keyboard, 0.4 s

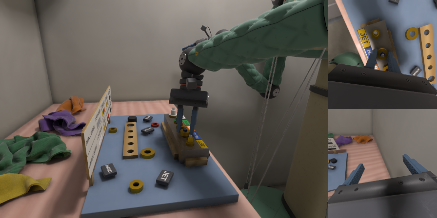R 115 23 1061, -91 37 18, 5 -34 94, 110. L 69 235 522, -10 96 -27, -94 0 35, 29. Camera 322, 0 31 95, 100 -1 0

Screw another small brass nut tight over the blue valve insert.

L> z10
